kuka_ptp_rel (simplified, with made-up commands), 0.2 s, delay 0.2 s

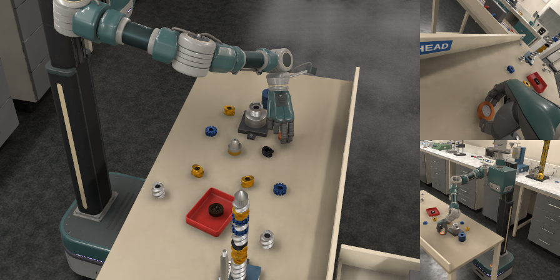R joints 81 3 -112 60 -116 89 -47, 624 -13 799, 1 1 -100, 39 -92 -1, 34, tips 15 22 124, 24 71 125, 6 69 125, -10 40 65, -21 39 59. Torso joints 690. Base. Camera 852 -1352 1919, -25 72 -65, 95 32 -1

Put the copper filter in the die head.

PTP_REL {A1 1.46, A2 0.69, A3 0.53, A4 1.77, A5 0.66, A6 1.21, A7 0.07}
GRIP(17.9)
SET_thumb({thumb_x 0.3, thumb_y 1.7, thumb_z 0.4})
SET_index({index_x 0.3, index_y -1.1, index_z 0.7})
SET_middle({middle_x 0.0, middle_y -0.9, middle_z 0.6})
SET_ring({ring_x 0.0, ring_y 0.0, ring_z -1.2})
SET_little({little_x 0.0, little_y 1.0, little_z -0.7})
